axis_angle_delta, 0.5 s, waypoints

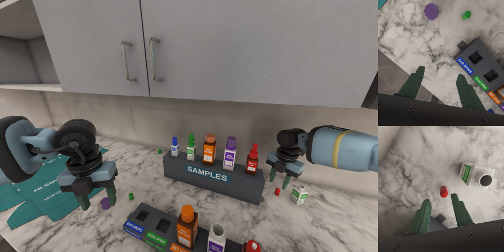R 620 -380 63, 0 0 -100, -83 -55 0, 37. L 462 256 143, 1 0 -100, 20 -98 0, 59. Base. Camera 198 0 472, 94 0 -34, 0 -100 0

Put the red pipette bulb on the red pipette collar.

right position: -0.4 -0.3 -4.4; gripper: 3.5
left position: 0.0 0.0 0.0
